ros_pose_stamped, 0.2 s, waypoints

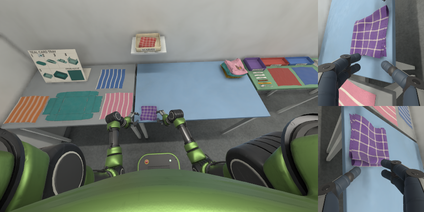R 471 -16 808, 59 51 -63, 73 -1 68, 39, tips 0 -29 146, 12 27 147, -12 27 147. L 462 165 806, 57 -52 -63, -74 1 -68, 40, tips 0 29 146, 12 -28 147, -12 -28 147. Base. Camera 97 -2 1673, 48 -2 -88, -4 -100 0
right_pose: {position: {x: 0.4707, y: -0.0155, z: 0.8082}, orientation: {x: 0.572, y: 0.698, z: 0.424, w: 0.076}}
right_gripper: {position: 0.0391}
right_thumb: {thumb_x: 0.0000, thumb_y: -0.0288, thumb_z: 0.1458}
right_index: {index_x: 0.0115, index_y: 0.0274, index_z: 0.1473}
right_middle: {middle_x: -0.0115, middle_y: 0.0275, middle_z: 0.1469}
left_pose: {position: {x: 0.4623, y: 0.1649, z: 0.8059}, orientation: {x: -0.561, y: 0.708, z: -0.424, w: 0.068}}
left_gripper: {position: 0.0396}
left_thumb: {thumb_x: 0.0000, thumb_y: 0.0288, thumb_z: 0.1458}
left_index: {index_x: 0.0115, index_y: -0.0277, index_z: 0.1467}
left_middle: {middle_x: -0.0115, middle_y: -0.0279, middle_z: 0.1470}
base: {forward: 0.0000, left: 0.0000, turn_left: 0.000}

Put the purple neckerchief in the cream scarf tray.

right_pose: {position: {x: 0.4599, y: -0.0108, z: 0.8079}, orientation: {x: 0.580, y: 0.699, z: 0.414, w: 0.063}}
right_gripper: {position: 0.0469}
right_thumb: {thumb_x: 0.0000, thumb_y: -0.0327, thumb_z: 0.1458}
right_index: {index_x: 0.0115, index_y: 0.0314, index_z: 0.1473}
right_middle: {middle_x: -0.0115, middle_y: 0.0314, middle_z: 0.1469}
left_pose: {position: {x: 0.4551, y: 0.1599, z: 0.8065}, orientation: {x: -0.569, y: 0.709, z: -0.413, w: 0.056}}
left_gripper: {position: 0.0462}
left_thumb: {thumb_x: 0.0000, thumb_y: 0.0324, thumb_z: 0.1458}
left_index: {index_x: 0.0115, index_y: -0.0304, index_z: 0.1466}
left_middle: {middle_x: -0.0115, middle_y: -0.0307, middle_z: 0.1469}
base: {forward: 0.0002, left: 0.0001, turn_left: 0.000}
